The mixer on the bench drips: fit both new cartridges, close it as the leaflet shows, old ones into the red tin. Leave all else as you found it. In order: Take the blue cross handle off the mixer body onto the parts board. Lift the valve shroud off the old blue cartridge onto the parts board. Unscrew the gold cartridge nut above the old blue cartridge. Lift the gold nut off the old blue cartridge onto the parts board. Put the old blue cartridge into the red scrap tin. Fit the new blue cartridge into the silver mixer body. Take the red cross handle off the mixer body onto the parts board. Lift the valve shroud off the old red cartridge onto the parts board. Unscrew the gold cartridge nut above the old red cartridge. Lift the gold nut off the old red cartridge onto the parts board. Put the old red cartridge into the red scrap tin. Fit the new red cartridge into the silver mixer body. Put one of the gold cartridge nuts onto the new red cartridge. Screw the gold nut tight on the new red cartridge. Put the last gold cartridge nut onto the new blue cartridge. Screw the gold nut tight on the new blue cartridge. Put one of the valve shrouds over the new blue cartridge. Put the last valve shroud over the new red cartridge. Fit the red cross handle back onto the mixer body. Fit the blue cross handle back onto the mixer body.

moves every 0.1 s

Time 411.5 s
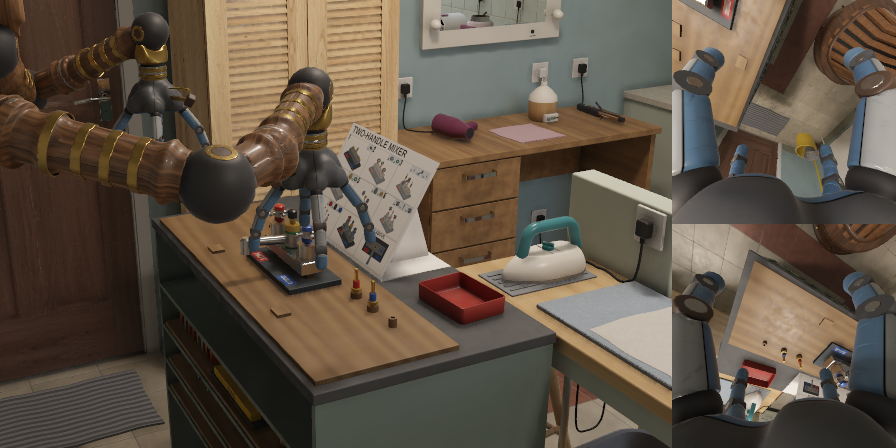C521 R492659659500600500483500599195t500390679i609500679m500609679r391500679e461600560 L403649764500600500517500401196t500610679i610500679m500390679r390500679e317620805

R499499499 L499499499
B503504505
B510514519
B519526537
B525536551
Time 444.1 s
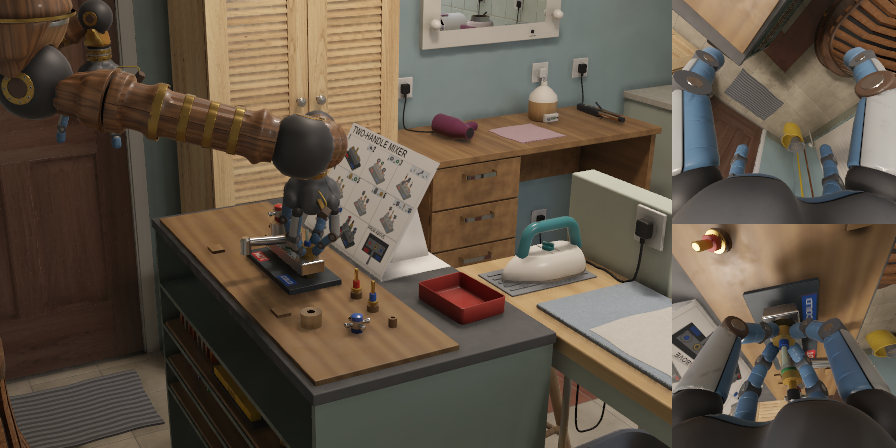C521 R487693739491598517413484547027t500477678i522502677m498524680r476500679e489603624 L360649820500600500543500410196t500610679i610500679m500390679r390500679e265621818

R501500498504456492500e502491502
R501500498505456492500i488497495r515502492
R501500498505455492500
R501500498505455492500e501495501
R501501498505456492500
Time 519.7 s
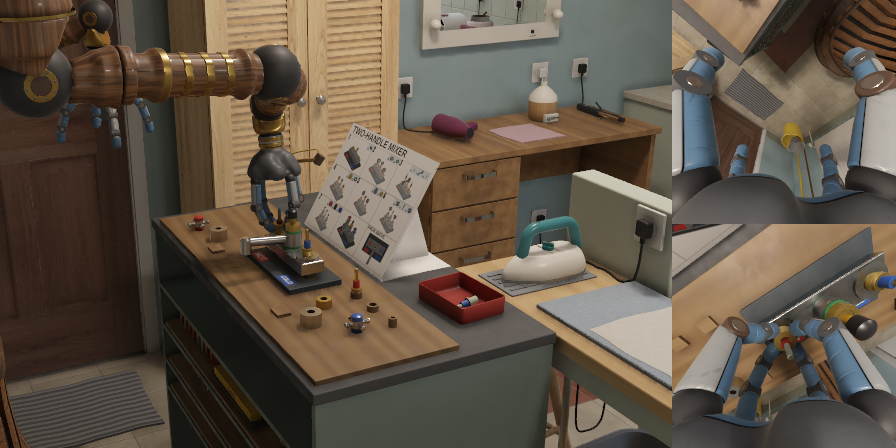C521 R470693775508598484431494428027t500478678i525500679m501525680r478500677e473587689 L360649820500600500543500410196t500610679i610500679m500390679r390500679e265621818

R499500498496461506500i482499490m500485492e497502505
R499500498497471505500
R499500499498481503500t500508497i486499493m500487494r508499497
R499499498499491502500t500503499i495499498m500495498r503499499
Rt500499500i501499500m500500499r500500499
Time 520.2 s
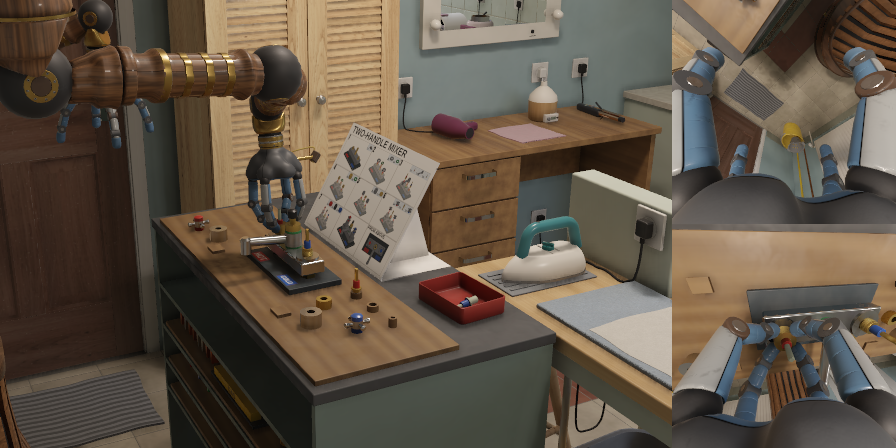C521 R470693775509598484466488407028t500478678i525500679m501526681r476500678e473587688 L360649820500600500543500410196t500610679i610500679m500390679r390500679e265621818

R499499498499500500500t500498500i501499500m500501500r499500500
Rt500498500i502499500m500501500r499500500
R499498499t500498500i502500500m500502500r498500500
R499497499500501500500t500495500i505500500m500505500r495500500
R499497499500506499500t500495500i504500499m500505499r494500500
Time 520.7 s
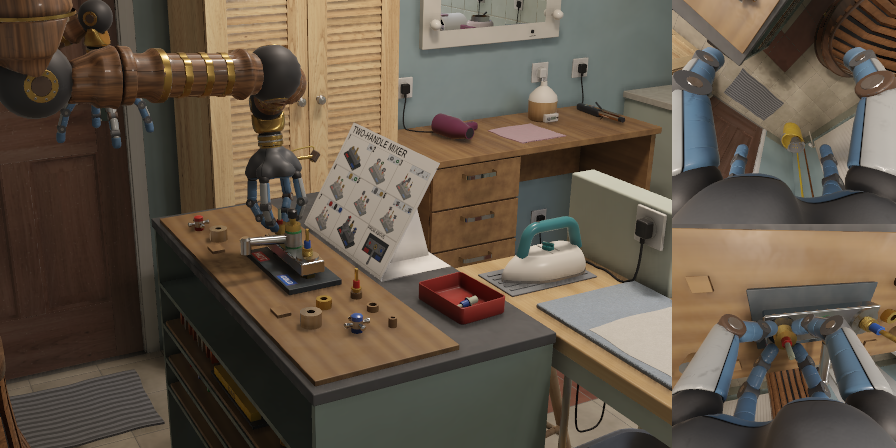C521 R469693775509598483464487407037t500472678i529500679m501530680r473500678e473587689 L360649820500600500543500410196t500610679i610500679m500390679r390500679e265621818

R500496499500513497500m500503499r496500501
R500496499501525494500e495497508
R499496499502535492500e495497508
R499497499503541492500m499500499e496500506
R500498499504543492500
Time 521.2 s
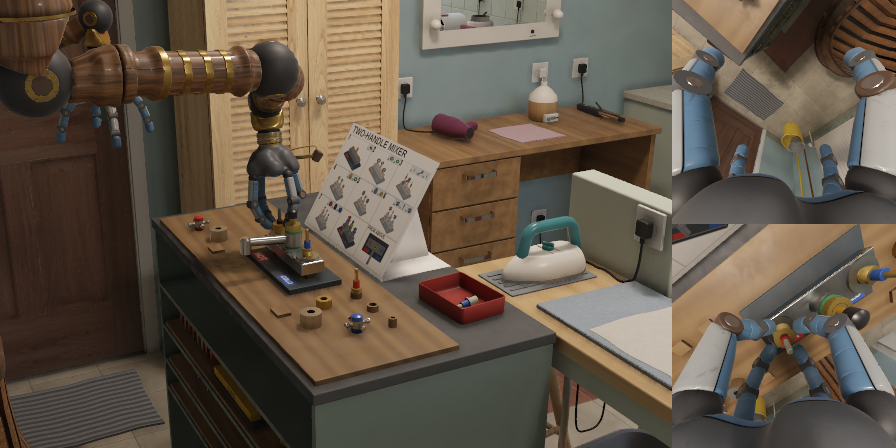C521 R469691775510598481417497445041t500470678i531500679m500531679r470500679e472586691 L360649820500600500543500410196t500610679i610500679m500390679r390500679e265621818

R500498499505544491500t500499501e498502504
R499499498505545491500
R499499498505544491500e498501504
R500499499504544491500
R499499499504544491500e496501506
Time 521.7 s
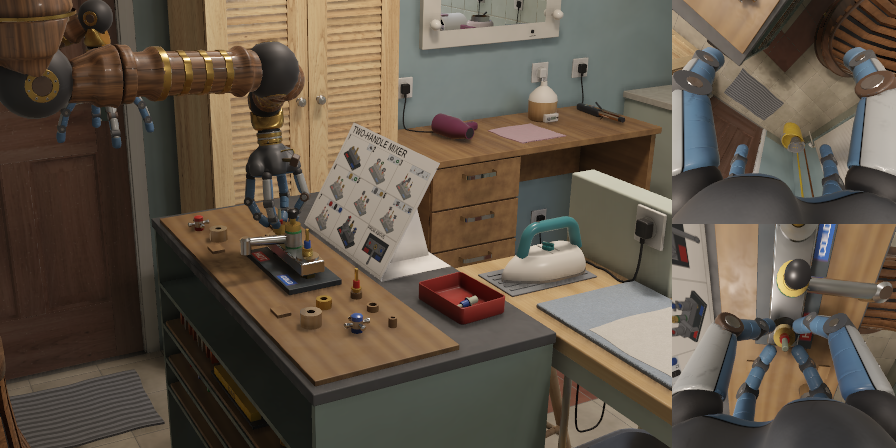C521 R469691775510598481405515528042t500469679i531500679m500531679r470500679e472586691 L360649820500600500543500410196t500610679i610500679m500390679r390500679e265621818

R499500498505544492500
R500499499505544492500e498500503
R500499498504545491500
R499498499504545491500
R499499498505544491500e499502501
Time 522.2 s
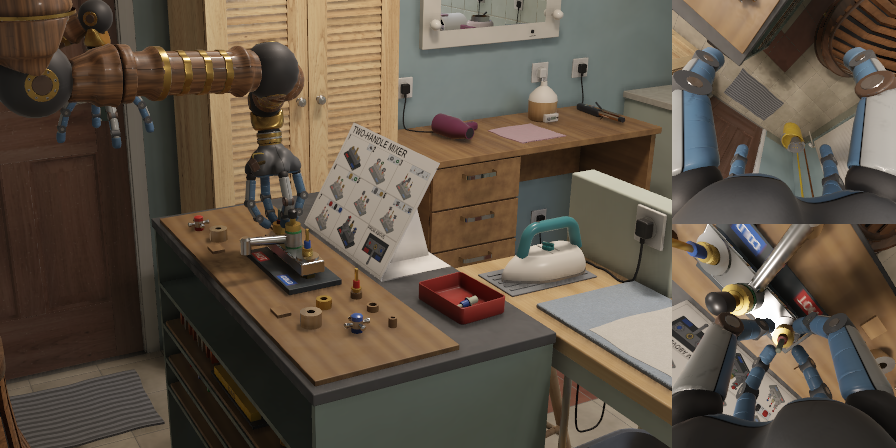C521 R469691775510598481464522591042t500469679i531500679m500531679r470500679e472586691 L360649820500600500543500410196t500610679i610500679m500390679r390500679e265621818

R500499498505544491500
R500499499505544492500e498499503
R499499499505544492500
R499498499504544491500
R499500498504544491500e497502504
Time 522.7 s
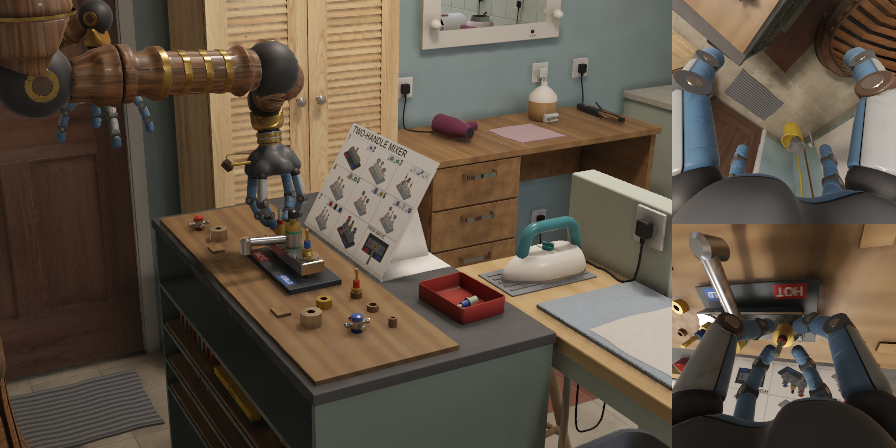C521 R469691775510598480548512587042t500469679i531500679m500531679r470500679e472586691 L360649820500600500543500410196t500610679i610500679m500390679r390500679e265621818

R500499498505544491500
R500499498505545491500e498499503
R500500498505545492500
R500499499505544492500
R499499498504544491500e498502502
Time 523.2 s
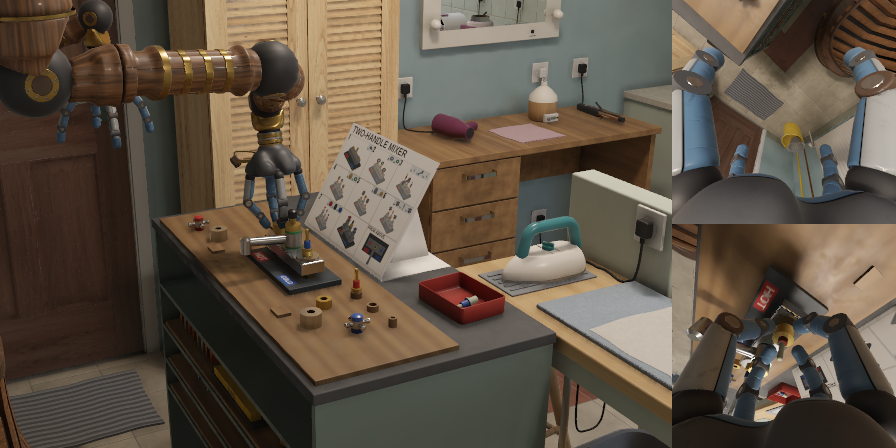C521 R469692775510598481598494518042t500469679i531500679m500531679r470500679e472586691 L360649820500600500543500410196t500610679i610500679m500390679r390500679e265621818

R499499498505544491500e498498504
R499500499505544491500
R500501498505542492500e499501500
R500504497505539494500t500502499i499500500r501500500
R500503498505531495500t500506499i495500500m500496500r505500500
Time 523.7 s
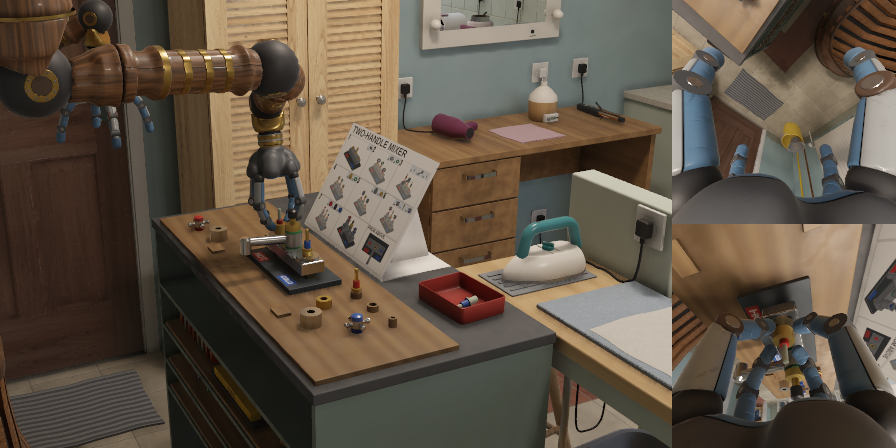C521 R470693775509598482579482442041t500470679i531500679m500531679r470500679e472585690 L360649820500600500543500410196t500610679i610500679m500390679r390500679e265621818

R500503498504520497500t500505500e500502501
R500501498502510498500t500504500i495500500m500496500r505500500
Rt500504500i495500500m500496500r505500500
R499499499500500500500t500499500i495500500m500496500r500500499
R499499499t500499500i495500500m500495500r499500499
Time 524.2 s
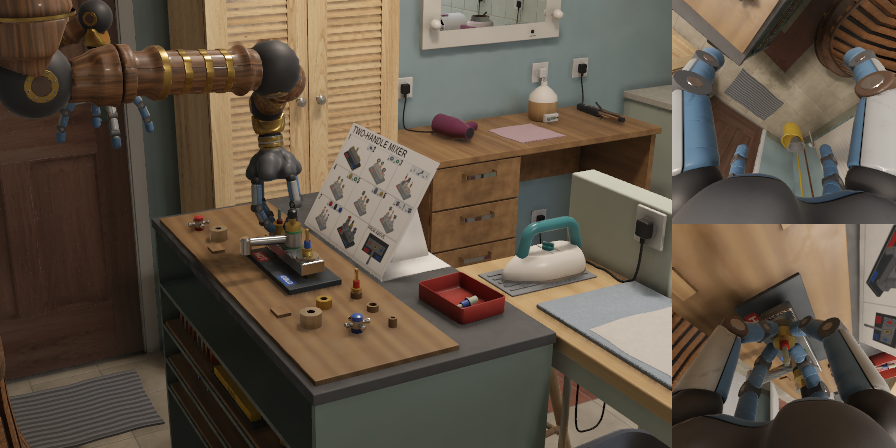C521 R470694775509598483570482431032t500474679i524500680m500526679r474500679e473585690 L360649820500600500543500410196t500610679i610500679m500390679r390500679e265621818

Rt500503498i496500498m500497498r506500497
R499499499500495501500t500508497i491500495m501492496r512500496
R499499499499487503500t500510496i488500493m501489494r515500494
R499499498498475504500t500507497i490500494m501490495r512500495
R499499498497464506500i489500494m500489494r513500494e498501503
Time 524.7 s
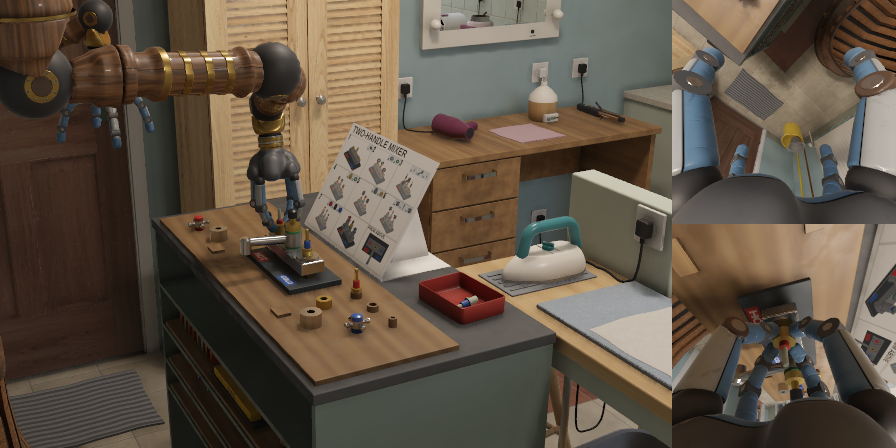C521 R470694775509598483588484455028t500477678i523500678m500525678r475500679e473586689 L360649820500600500543500410196t500610679i610500679m500390679r390500679e265621818

R499499499496458507500t500508496i487500494m500487494r515500493
R499499499496456508500t500509496i486500493m500486493r516500492
R500499498496456508500r517500491e498501503
R500499498496456508500m501487494
R499499499496456508500t500510495i488500494r518501491
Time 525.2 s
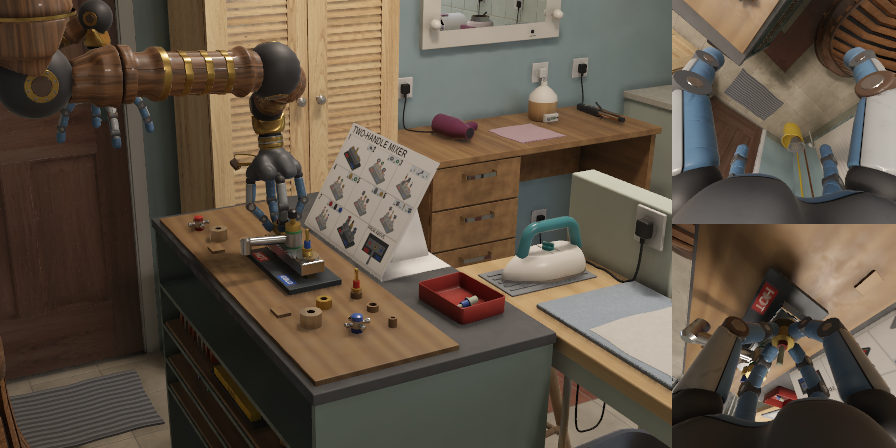C521 R470694775509598483593498538028t500476679i522500678m499524677r475499679e473586689 L360649820500600500543500410196t500610679i610500679m500390679r390500679e265621818

R499499499496456508500m501489495e498503502
R500499498496456508500
R500499499496456507500e497502505
R500499499496456507500
R500499499496456508500e497502505
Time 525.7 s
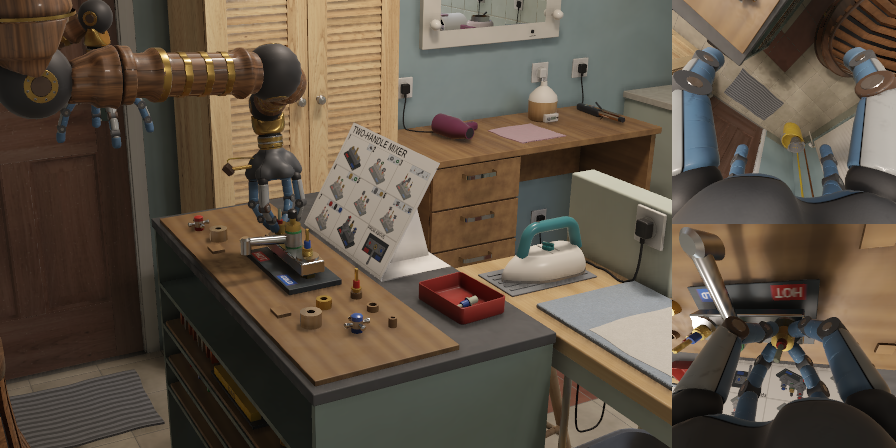C521 R469694775509598484531513594027t500476679i523499678m499523677r476499679e473586689 L360649820500600500543500410196t500610679i610500679m500390679r390500679e265621818

R500499499495456508500t500511494m501492497r518502491
R500499499495455507500e496501506
R499499499496455507500
R499499499496456508500e498502502
R499500499495456508500
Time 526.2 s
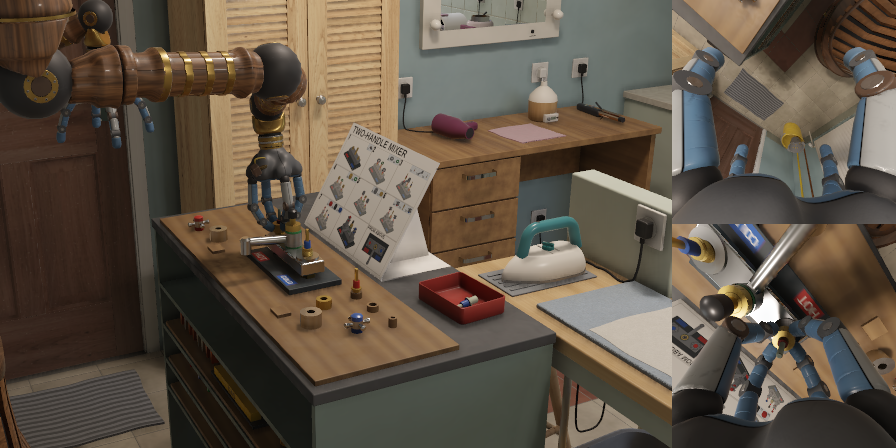C521 R470693775509598484447518583027t500476679i524499679m501523677r478500678e473586689 L360649820500600500543500410196t500610679i610500679m500390679r390500679e265621818

R499500499495456507500e496501505
R499500499496456508500t500511494i485501493m498492497r514500493
R499500499496456508500
R499501498496456507500e497501505
R498501498496456507500m497490496
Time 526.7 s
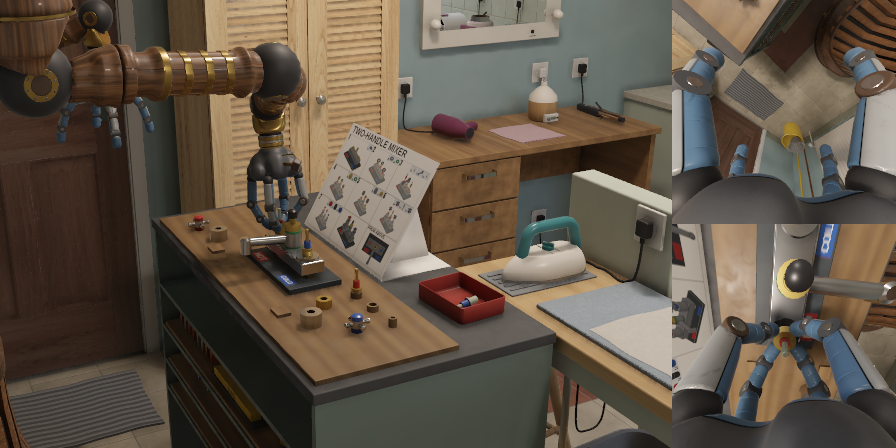C521 R470693775509598484401511511027t500477678i524500679m502524678r478501678e473586689 L360649820500600500543500410196t500610679i610500679m500390679r390500679e265621818

R498501498496456508500
R499501498496456508500e498503503
R499501498496456508500
R499501497501458508500t501509496i484500492m498488494r514498493
R500501495507462509500e514504477
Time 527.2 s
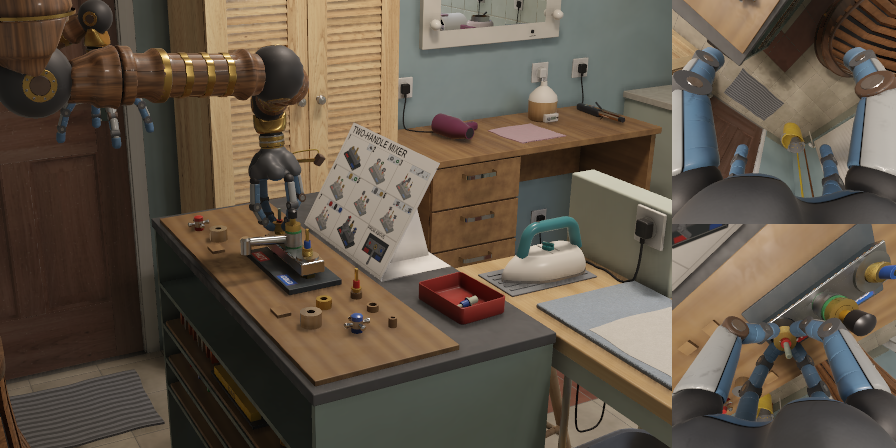C521 R470693775507599488425497434027t500478678i524501679m501525679r478502678e475587686 L360649820500600500543500410196t500610679i610500679m500390679r390500679e265621818

R501501494509466509500e515503473
R501501495509469507500e512506477
R500501496506475504500
R499500497502481502500t501509495i485500492r515498492
R499498498500489501500t501509495
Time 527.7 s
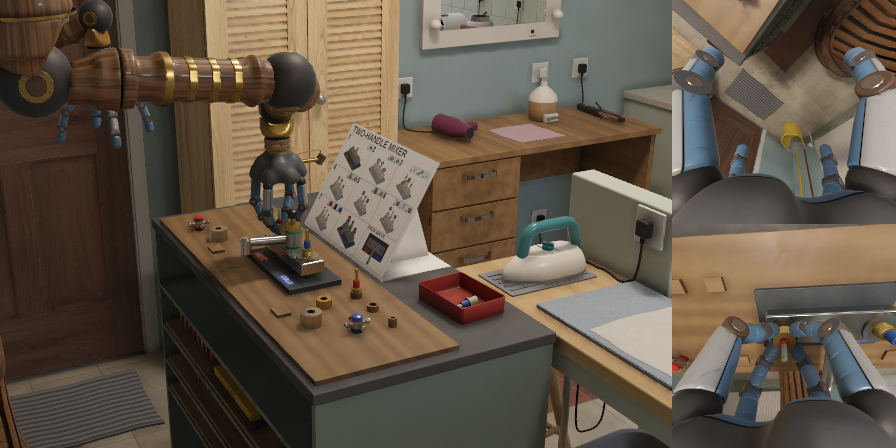C521 R470693774500600500466500406027t500477678i524501679m500524678r477501678e480588676 L360649820500600500543500410196t500610679i610500679m500390679r390500679e265621818

R499494498t501509495
R499494498500500500500t501509495i487500493m499490495
R500496498t501506497i490500495m499493497r511499495
Rt501506497
Rt501507497i488500494m499492496r512499494
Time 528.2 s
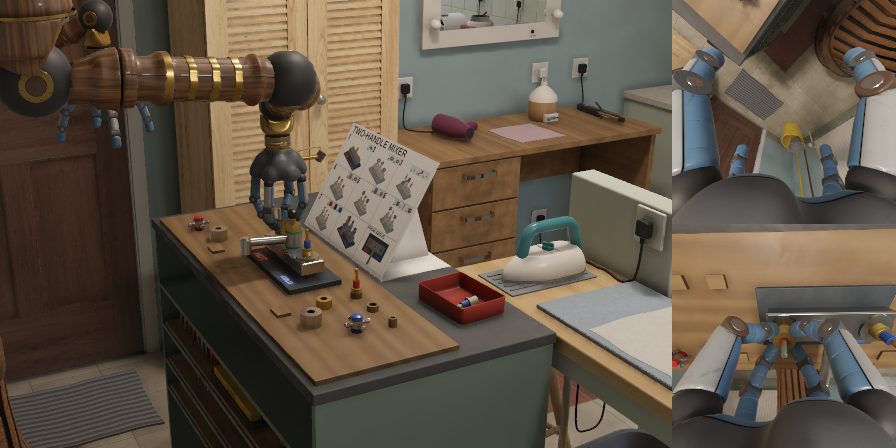C521 R470692774500600500467500406028t500477678i524501679m500525679r477501678e481587675 L360649820500600500543500410196t500610679i610500679m500390679r390500679e265621818

Rt501509496i487500493m499490495r515499492
R499494498t501509496i486500493
R499486498t501509496
R500475498t501509496m499489495r516499492e501485501
R500465499t501509496i485499493e501478501
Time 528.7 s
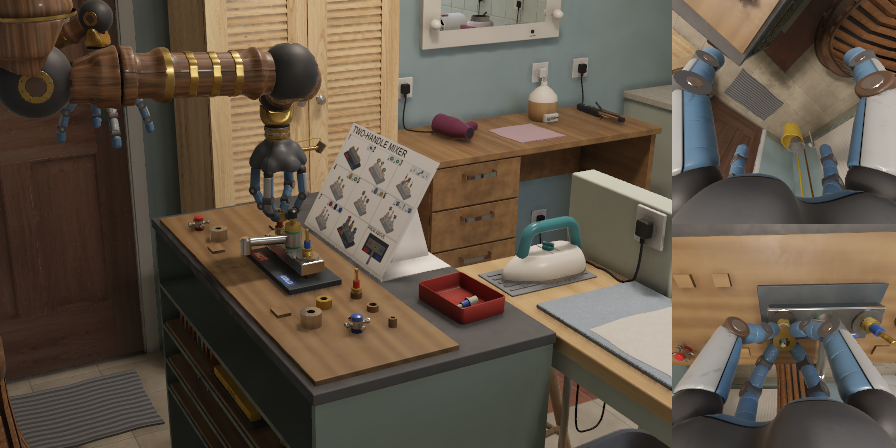C521 R470684774500600500466500406027t500478678i524501679m500525679r477501678e481584674 L360649820500600500543500410196t500610679i610500679m500390679r390500679e265621818

R498457501500502500500t501509495e501477500
R496454502500506500500t501509495e500479500
R491459506500517500500t502509495i485500492e496479508
R487466513500529500500t502509495r516498492e492482516
R482480518499537501500t502509495e489493521
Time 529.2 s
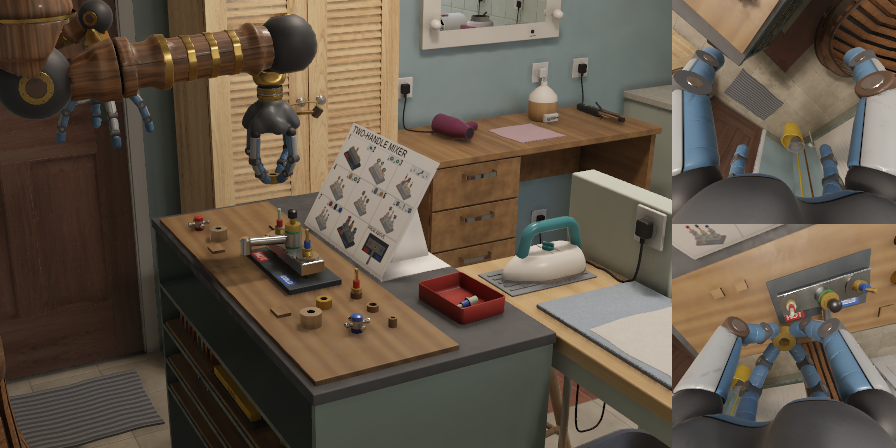C521 R465663779500600501437501422027t500478678i524501679m500525679r477501678e481571676 L360649820500600500543500410196t500610679i610500679m500390679r390500679e265621818

R480493520499541501500t502509496i486499493e486498527
R480505520500543500500t502509496e486504526
R480513520500544499500t502509496e485507525
R480522519500543500500t502509495e484514526
R481533518501539500500t502509495e484520525
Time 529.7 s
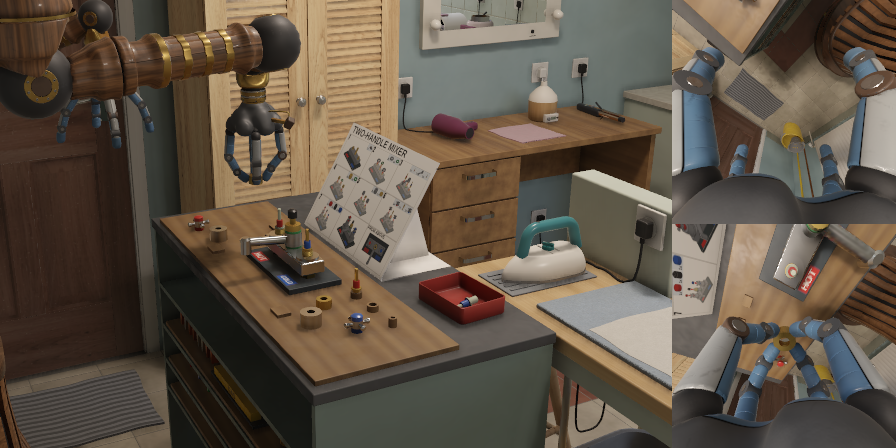C521 R454670791500600499400500494027t500478678i524501679m500525679r477501678e473573690 L360649820500600500543500410196t500610679i610500679m500390679r390500679e265621818

R484543515501533500500t502509495e484527523
R488548510501525500500t502509496e485529520
R492551506501517499500t502509496i486500493
R495550503501511499500t502509496
R496548501501507500500t502509495e487532511
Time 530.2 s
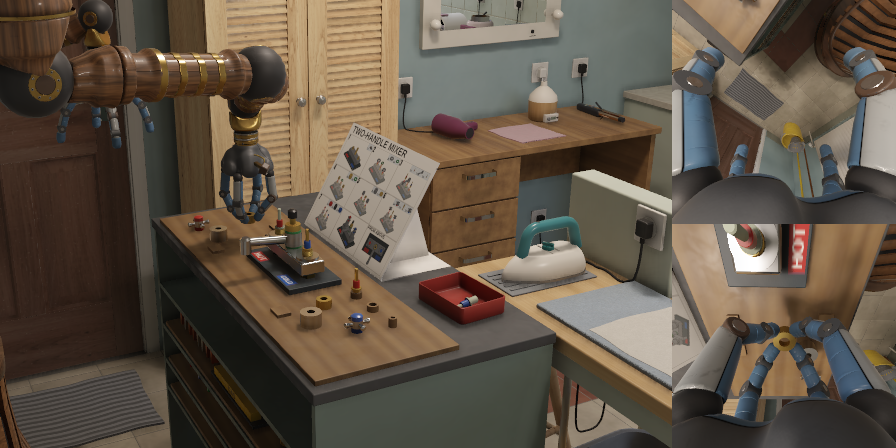C521 R449698796500600499405500532027t500478678i524501679m500525679r477501678e465589699 L360649820500600500543500410196t500610679i610500679m500390679r390500679e265621818

R498540500t502509495e489525508
R499530499t502509495e491520506
R500519499501500499500t502509495
R500512498t502509496
R500505498t502509496
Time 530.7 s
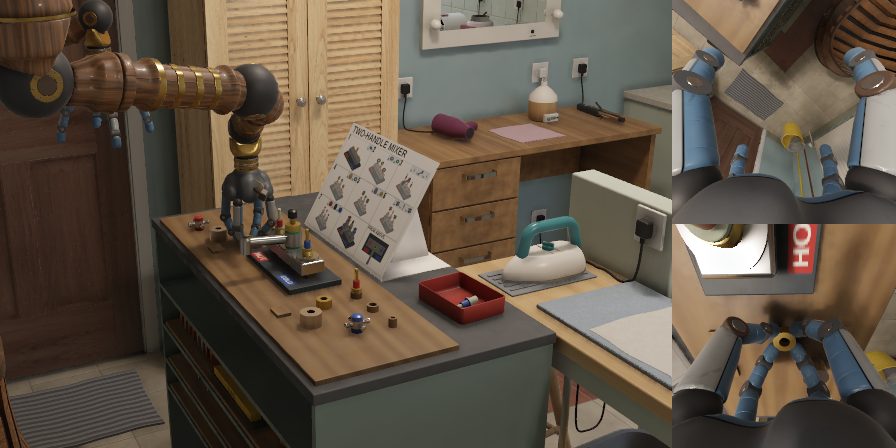C521 R449711797500600500406500533027t500478678i524501679m500525679r477501678e462598701 L360649820500600500543500410196t500610679i610500679m500390679r390500679e265621818

Rt502509496
Rt502509496i486499493
Rt502509495m500489494
Rt501507497i489499495m500491496r512499494
Rt500502499i496500498m500497499r504500498
R500499498t500499500i501500500m500501500r499500500
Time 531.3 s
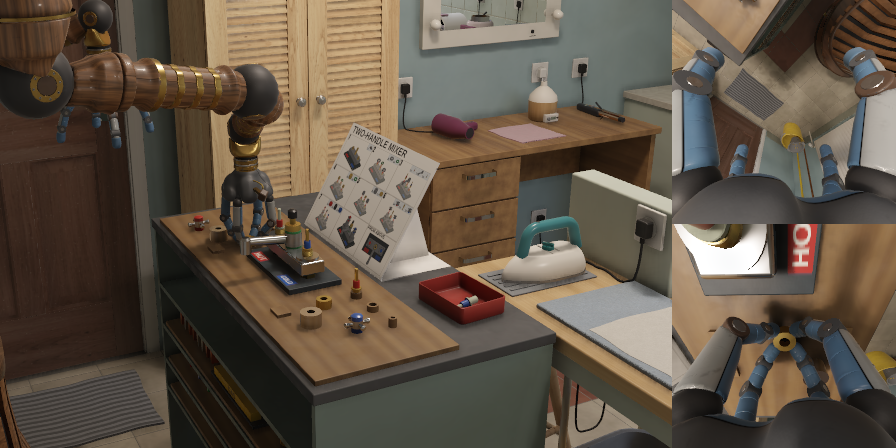C521 R449711797500600500406500533028t500478678i524501679m500525679r477502678e462598701 L360649820500600500543500410196t500610679i610500679m500390679r390500679e265621818

Rt500499500i501500500m500501500r499500500
Rt500498500i502500500m500501500r498499500
Rt500497500i502500500m500502500r498499500
R499498499t500495500i505500500m500505500r495499500
Rt500495500m500505499
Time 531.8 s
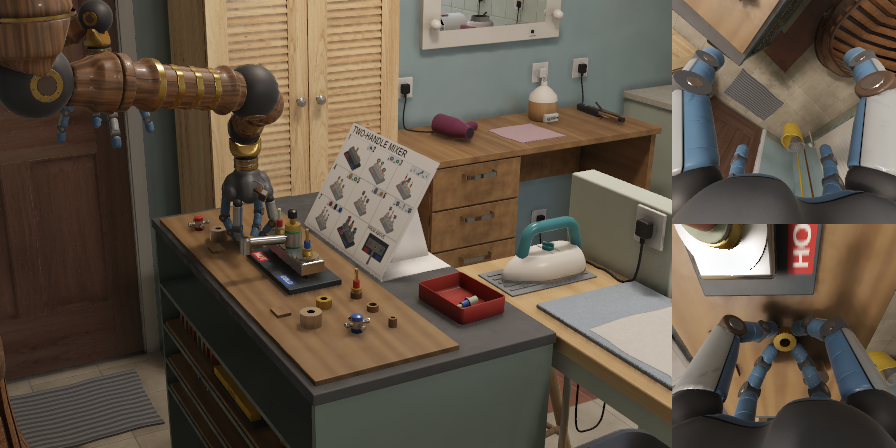C521 R449711796500600500406500533036t500473678i528501679m500529679r473501679e462598701 L360649820500600500543500410196t500610679i610500679m500390679r390500679e265621818

R499496498i503499499m500502499
R500491498i501499500
R500483499t500502500i496499500m500498500r502499500
R500472498500501500500t500504500m500496500r505499500
R500462497500503500500i495500500e506478499
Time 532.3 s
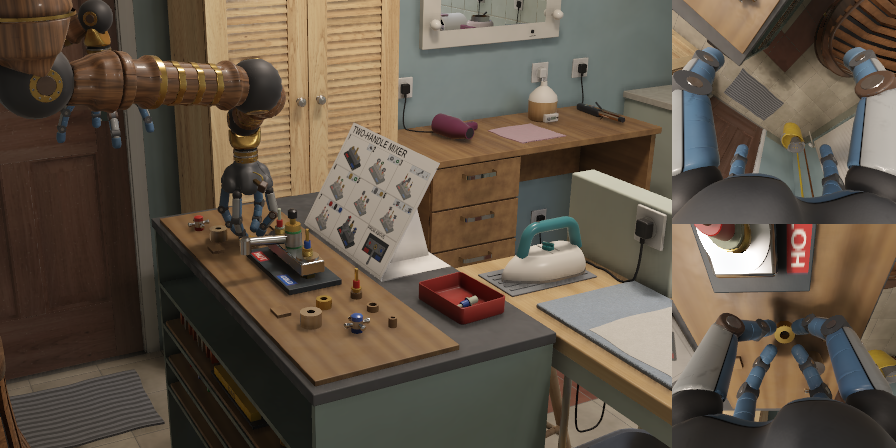C521 R449704796501600500406500534037t500472678i528500679m500530678r472500679e464594700 L360649820500600500543500410196t500610679i610500679m500390679r390500679e265621818

R503455495500509501500t500504500i496500500m500496500r504500500e509473494
R507452491500516501500m500496501e511472491
R512454485500527500500i496500498m500497499r504500498e513473487
R517460480499537500500t500505497i490500495m500491495r510500495e514476482
R520471477499544501500t500500501i501500500m500499500r500500501e514482479
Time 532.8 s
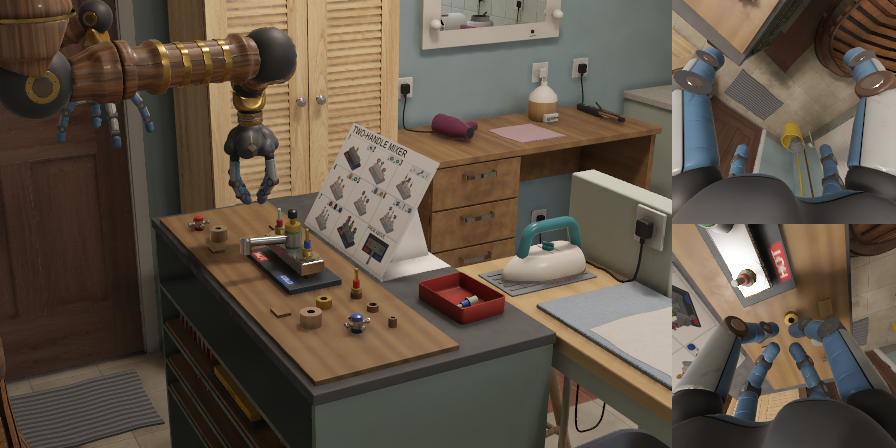C521 R455680790501600501428500569026t500477678i521500677m500523677r479500677e472578691 L360649820500600500543500410196t500610679i610500679m500390679r390500679e265621819

R522481475500548501500t500499501i503500502r497500502e514486478
R522491474500549501500e513490478
R522496475500547501500e511493480
R519501478499542501500e508498485
R515505481499536500500e506501488
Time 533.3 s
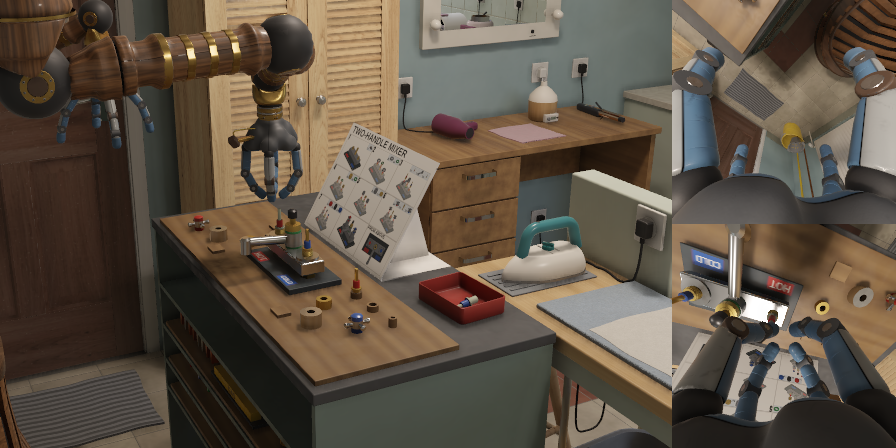C521 R467675777500600500509500600028t500476679i523500679m500524679r476500679e480572678 L360649820500600500543500410196t500610679i610500679m500390679r390500679e265621818

R510510487500524500500e503503495
R505517492500512500500
R502524496500505500500
R501528498t500502500i497500500m500497500r502500500
R500524498500500500500t500505500i495500500m500495500r505500500
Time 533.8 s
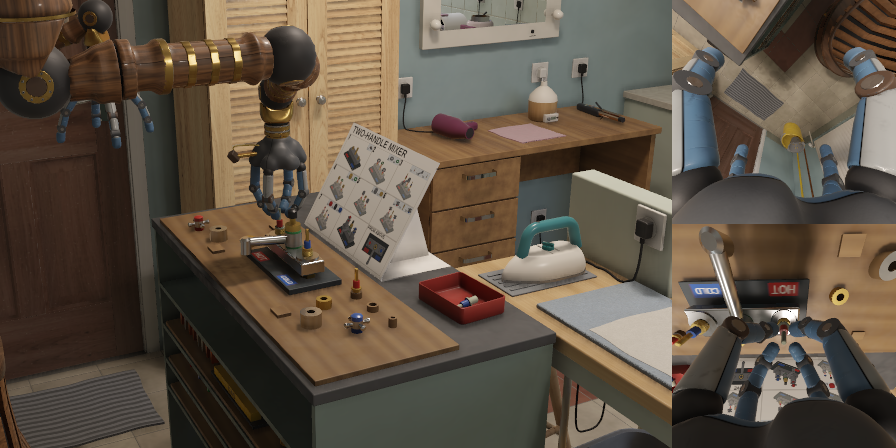C521 R470687774500600500533500594027t500477679i523500679m500523679r477500679e481578677 L360649820500600500543500410196t500610679i610500679m500390679r390500679e265621818

R499515499i495500500
R499506499t500505500i494500500m500495500r505500500e497502506
Rt500505500i494500500m500495500r505500500e498498504
Rt500505500i494500500m500495500r505500500
R499500498t500505500i494500499m500494500r505500500
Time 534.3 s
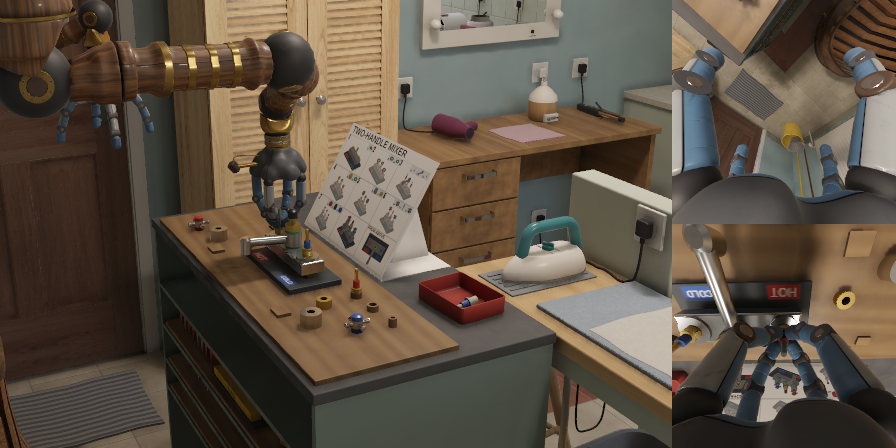C521 R470691774500600500533500594012t500485679i515500680m500517679r483500679e480579678 L360649820500600500543500410196t500610679i610500679m500390679r390500679e265621818

Rt500502499i495500498m500496498r504500498
Rt500507496i488500493m500489493r511500493
R500499499t500511492i481500488m500482488r518500488
R500491499t500513492i480500487m500481488r520500488
R500481498t500512493
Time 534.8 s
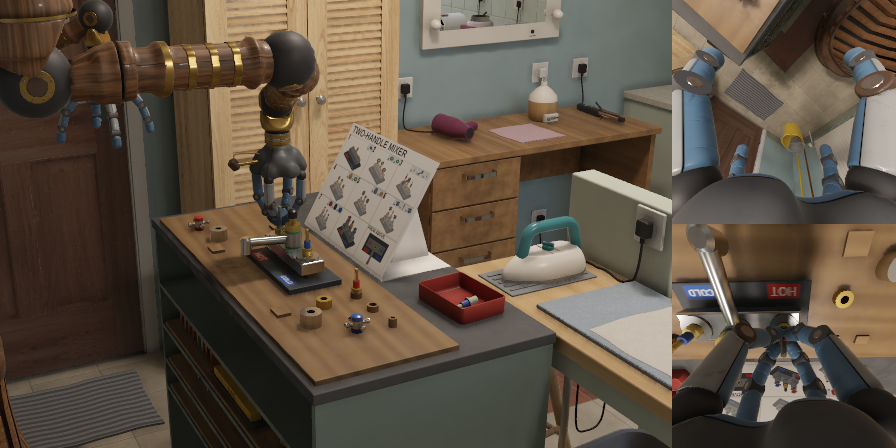C521 R470688774500600500533500594009t500486678i513500679m500515678r485500679e480579678 L360649820500600500543500410196t500610679i610500679m500390679r390500679e265621818

R502469497i481500488r519500489
R506460494501500499500e503476493
R517458488501500497500
R528462483502499496500
R536470478503499496500
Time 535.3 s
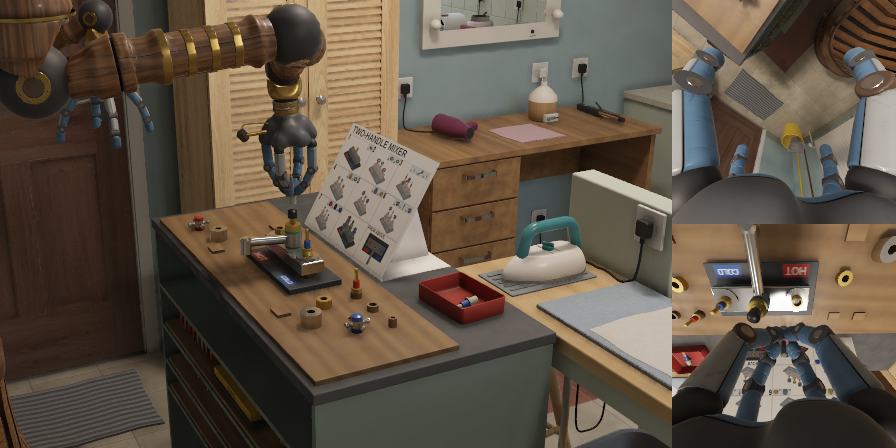C521 R480668769505600503532495594009t500486678i513500679m500514678r485500679e483566669 L360649820500600500543500410196t500610679i610500679m500390679r390500679e265621818

R541478475503499495500e508483473
R543484474503499495500e507486473
R544489474503499494500e507492472
R545493474503499494500e506495473
R545495474503499494500e505496473
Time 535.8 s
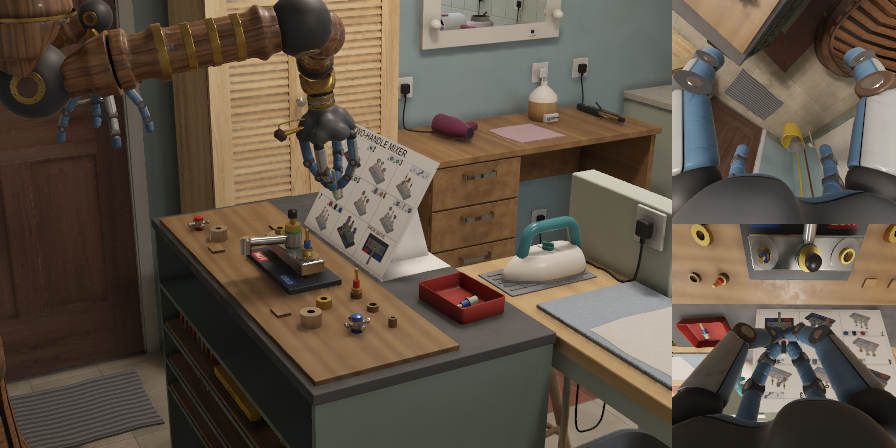C521 R505662755515598509529487595009t500486678i513500679m500514678r485500679e488559651 L360649820500600500543500410196t500610679i610500679m500390679r390500679e265621818

R545498472503499493500e505500473
R545499472503499493500e505503473
R545500473504499494500e504503474
R545502473504499494500e503504476
R545504473503499493500e502506477
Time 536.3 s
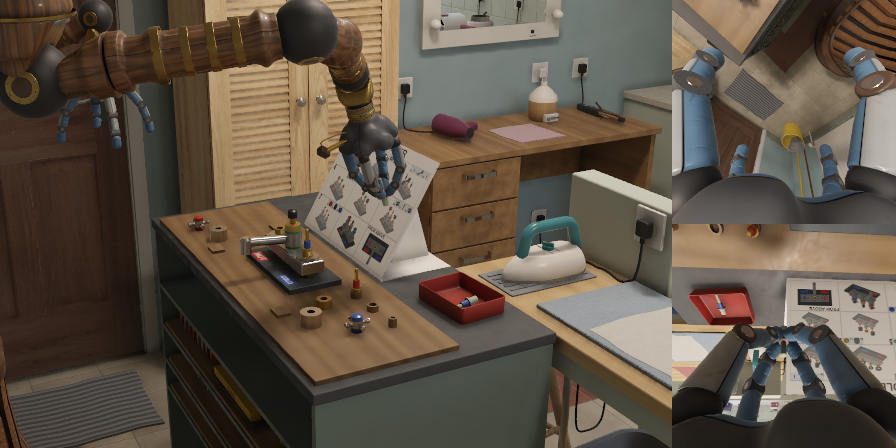C521 R531662741526595516525477594009t500486678i513500679m500514678r485500679e490559635 L360649820500600500543500410196t500610679i610500679m500390679r390500679e265621818

R545506474503499493500e502509479
R544509474504499493500e502511479
R544512473504500493500e502514482
R543515474503500494500e502518486
R540520476503499494500e502522488
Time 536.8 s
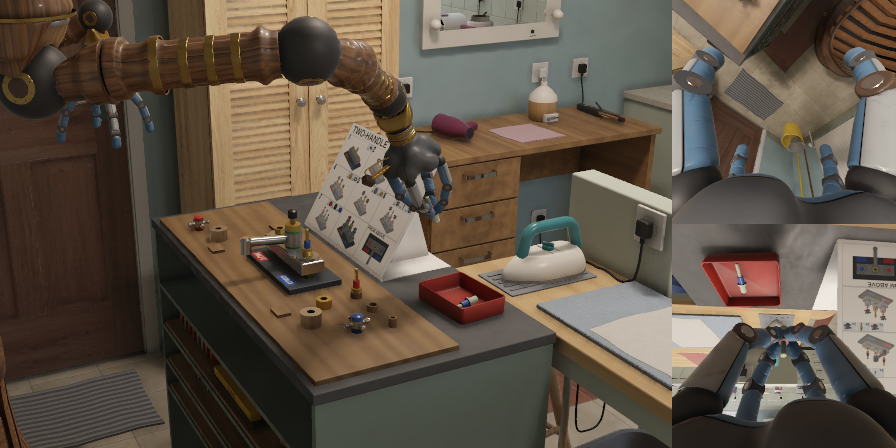C521 R557669728537590521521470593009t500486678i513500679m500514678r485500679e491565624 L360649820500600500543500410196t500610679i610500679m500390679r390500679e265621818

R537528477503499494500e502526492
R532534480503499495500e501530495 Le503501502
R523538486502500496500e500532500
R514538491501500497500e500529506
R505530496501500498500
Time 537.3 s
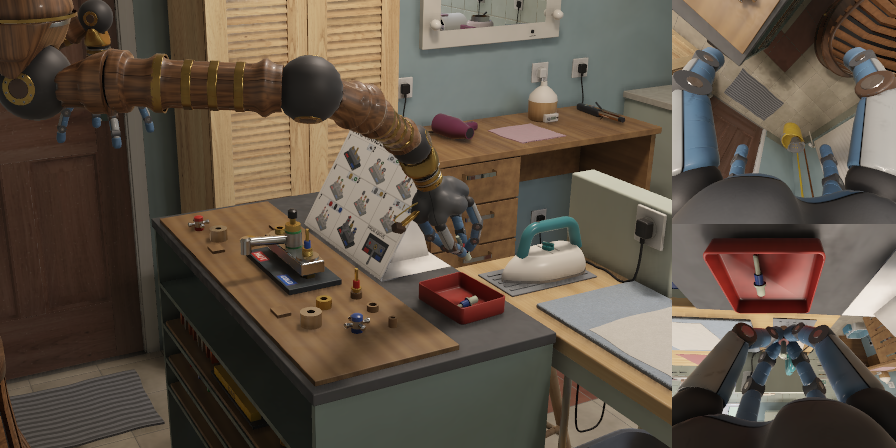C521 R571689720542587525517465592009t500486678i513500679m500514678r485500679e492580622 L360649820500600500543500410196t500610679i610500679m500390679r390500679e265622818

R500518498
R498508499
hold
hold
hold
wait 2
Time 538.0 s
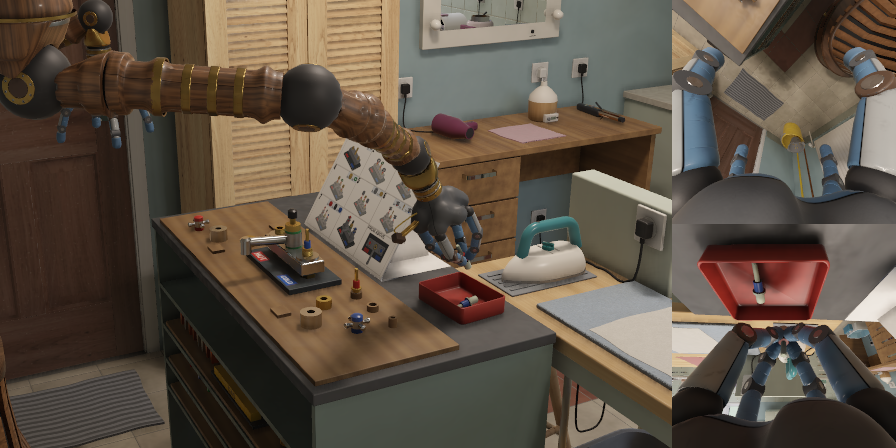C521 R571692720543587525517465592009t500486678i513500679m500514678r485500679e492584622 L360649820500600500543500410196t500610679i610500679m500390679r390500679e265621818

R499505499
R499512499500499499500
R500520499500498499500
R500526499e498519509
R499525498e498517509
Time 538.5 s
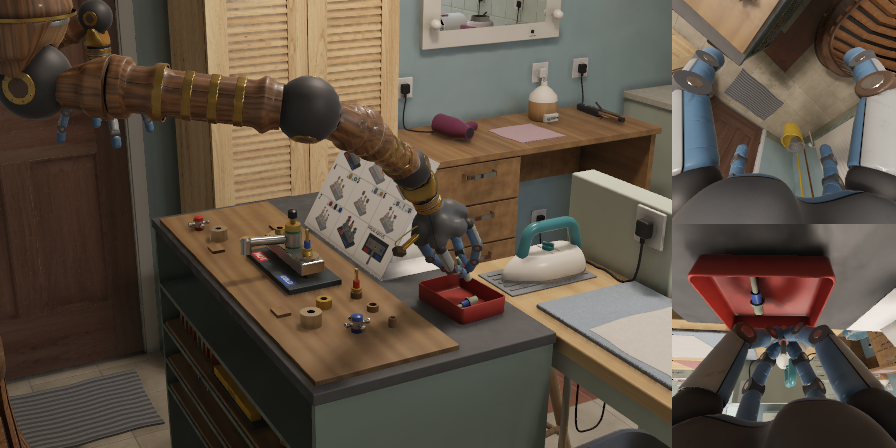C521 R571701720543587526516465592009t500486678i513500679m500514678r485500679e491590624 L360649820500600500543500410196t500610679i610500679m500390679r390500679e265621818

R499520498e498517507
R500514498e498513506
R499510499e498508506
hold
R499500499
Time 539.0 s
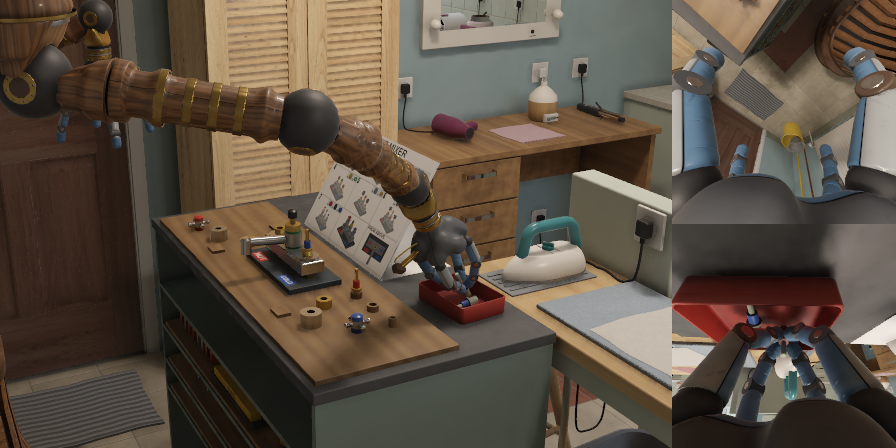C521 R571709720543586526515465592009t500486678i513500679m500514678r485500679e491595626 L360649820500600500543500410196t500610679i610500679m500390679r390500679e265621818

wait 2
Rt500509495i486500492m500487493r514500492
Rt500503498i495500497m500495497r505500497
Rt500499500i501500500m500501500r499500500
R499498498t500499500i501500500m500501500r499500500
Rt500498500i501500500m500501500r498500500
Rt500498499i502500499m500502499
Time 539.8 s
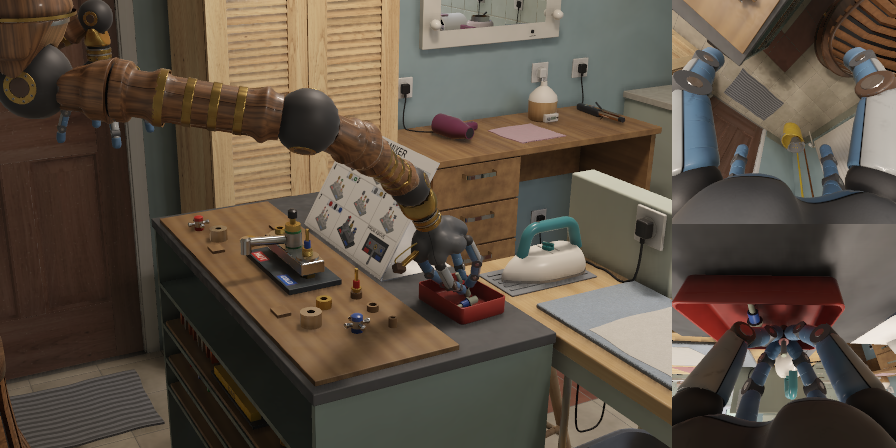C521 R571708720543586526516465592013t500484679i515500680m500517679r483500679e491594626 L360649820500600500543500410196t500610679i610500679m500390679r390500679e265621818

Rt500495499i507500499m500505499r495500499
Rt500489500i512500500m500511500r490500500
Rt500490501i512500500m500510501r490500500
Rm500507501
Ri503500500
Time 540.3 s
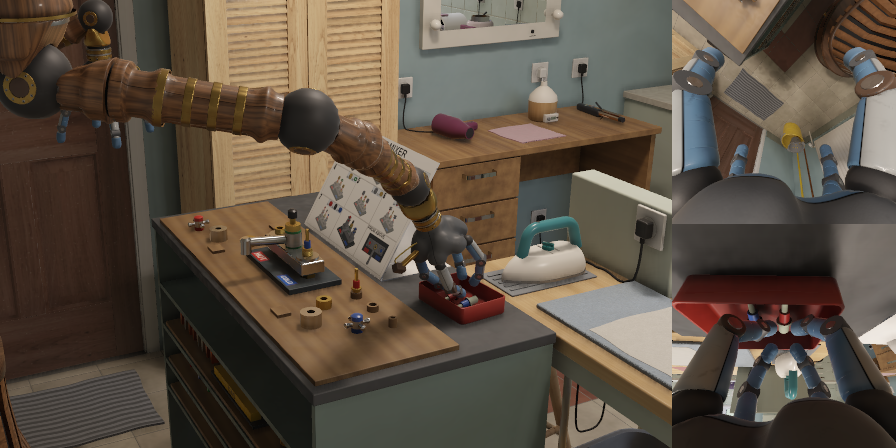C521 R571708720543586526516465592035t500472679i528500678m500527679r473500678e491594626 L360649820500600500543500410196t500610679i610500679m500390679r390500679e265621818

Rt500499500
Rm500501500
R499498499
R499491499
R499482499t500503500i498500500m500497500r502500500
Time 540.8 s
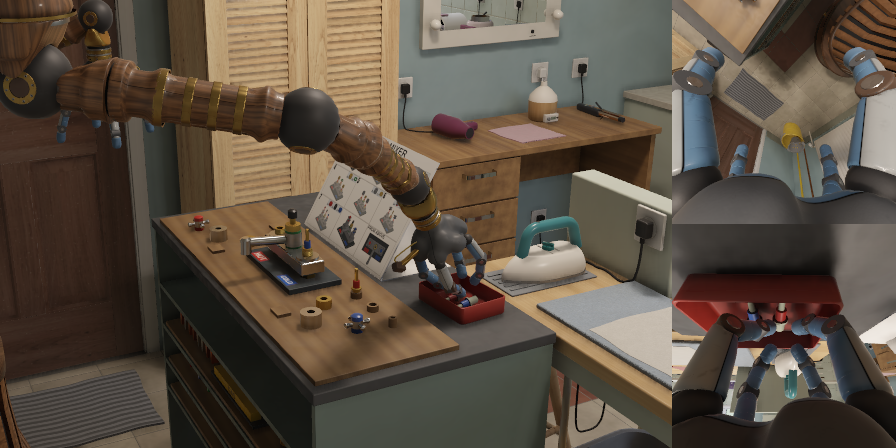C521 R571707720543586526516465592038t500471679i529500679m500529679r471500679e491594626 L360649820500600500543500410196t500610679i610500679m500390679r390500679e265621818

R498471498t500505500i496500500m500495500r504500500
R496462498500500502500i496500500r504500500e502475493
R487456498499500504500t500503499i495500498m500495498r505500498e503468495
R475457498497501506500t500501500i499500500m500499500r501500500e501467494 Le503501502
R463465498495502509500i499500500r501500500e500472497
